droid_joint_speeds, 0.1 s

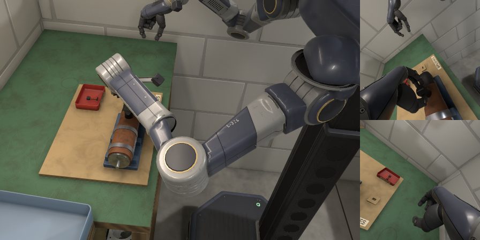R joints 65 50 -61 115 38 -91 25, 483 -286 1055, 6 0 -100, 100 -5 6, 17, tips 15 25 124, 15 70 126, 7 44 74, -10 40 66, -21 39 59. L joints 28 73 -83 79 95 -64 -40, 504 12 988, 0 1 -100, -10 99 1, 29, tips 15 -25 123, 24 -70 125, 6 -70 125, -10 -41 56, -22 -41 51. Torso joints 645. Base. Camera 337 762 1685, 1 -72 -70, -99 -9 8

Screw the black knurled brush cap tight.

[-0.01, 0.00, 0.00, 0.00, 0.00, 0.00, 0.01, 0.83, 0.000, 0.000, 0.000, 0.000, 0.000, 0.000, 0.000, 0.000, 0.000, 0.000, 0.000, 0.000, 0.000, 0.000, 0.000, 0.18, 0.10, -0.31, 0.70, -1.33, 0.42, 2.48, 0.68, 0.000, 0.000, 0.000, 0.000, 0.000, 0.000, 0.000, 0.000, 0.000, 0.000, 0.002, 0.022, 0.001, 0.015, 0.016, 0.000, 0.000, 0.000, 0.00]
